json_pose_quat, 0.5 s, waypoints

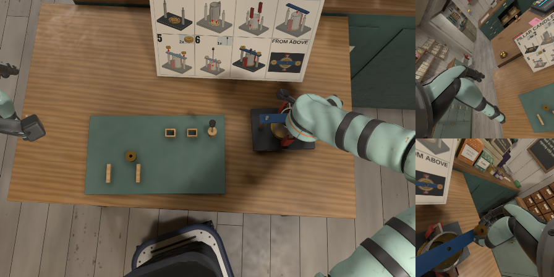R 374 -509 1001, 0 1 -100, 20 -98 -1, 23, tips 13 21 104, 20 56 105, 5 57 105. L 468 30 1349, 0 0 -100, -100 0 0, 81, tips 13 10 103, 18 -89 104, 3 -90 105. Base. Camera 226 -174 1829, 21 -7 -98, -32 -95 0
{"right": {"position": [0.374, -0.509, 1.001], "rotation": [0.005, -0.995, -0.100, -0.002], "gripper": 0.023, "thumb": [0.013, 0.021, 0.104], "index": [0.020, 0.056, 0.105], "middle": [0.005, 0.057, 0.105]}, "left": {"position": [0.468, 0.030, 1.349], "rotation": [0.001, 0.708, -0.706, 0.001], "gripper": 0.081, "thumb": [0.013, 0.010, 0.103], "index": [0.018, -0.089, 0.104], "middle": [0.003, -0.090, 0.105]}, "base": [0.000, 0.000, 0.000]}

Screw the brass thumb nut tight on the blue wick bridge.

{"right": {"position": [0.374, -0.510, 1.000], "rotation": [-0.001, -0.891, 0.454, -0.001], "gripper": 0.009, "thumb": [0.013, 0.028, 0.102], "index": [0.019, 0.053, 0.104], "middle": [0.005, 0.055, 0.104]}, "left": {"position": [0.467, 0.030, 1.350]}}
